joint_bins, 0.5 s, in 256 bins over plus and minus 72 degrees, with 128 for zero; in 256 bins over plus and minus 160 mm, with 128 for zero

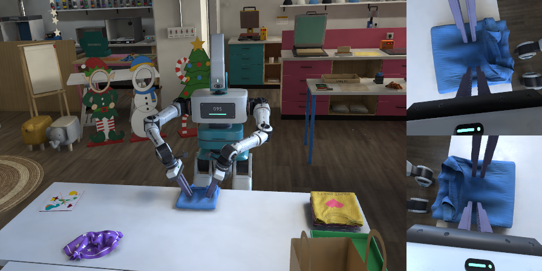R joints 87 22 -95 53 115 -75 -63, 595 -100 791, -6 41 -91, 100 -1 -7, 13. L joints 80 8 -77 44 96 -80 -56, 595 1 790, -6 -41 -91, -100 1 7, 13. Torso joints 255. Base. Camera 2219 269 1725, -92 -16 -35, -16 99 -4

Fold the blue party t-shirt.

128 132 128 136 127 130 132 105 126 132 128 138 127 129 133 105 128 128 128 128
